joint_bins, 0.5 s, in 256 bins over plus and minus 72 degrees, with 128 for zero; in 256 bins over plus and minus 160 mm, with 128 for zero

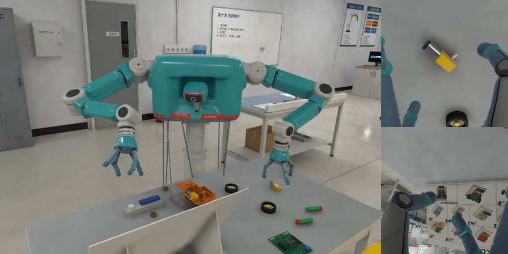R joints 41 58 -54 118 31 -72 7, 501 -265 1049, 62 2 -78, 37 87 32, 32, tips 0 -23 123, 96 0 109, 0 23 123, -92 0 112. L joints 22 76 -60 127 55 -69 -22, 262 360 926, 0 0 -100, -14 99 0, 107, tips 0 60 123, 93 0 111, 0 -60 124, -93 0 111. Torso joints 623. Base. Camera 1396 -61 1498, -95 2 -30, 2 100 2

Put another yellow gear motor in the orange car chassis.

128 128 128 128 128 128 128 67 128 128 128 128 128 128 128 128 128 128 128 128 123 123 125 122 120 132 131 152 128 118 129 128 128 128 128 143 128 128 128 128 128 128 128 128
